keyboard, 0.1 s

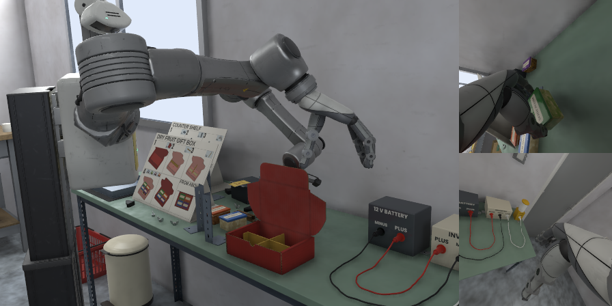R 199 232 937, 0 100 0, 100 0 -9, 104, tips 9 -10 133, 25 112 135, 7 113 135, -11 113 131. L 142 533 1557, -43 89 10, -22 0 -98, 52, tips 11 -4 134, 16 -97 136, 7 -48 68, -11 -46 60. Base. Camera 613, -1 22 98, 100 5 0

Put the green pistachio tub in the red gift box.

L> r21 x15
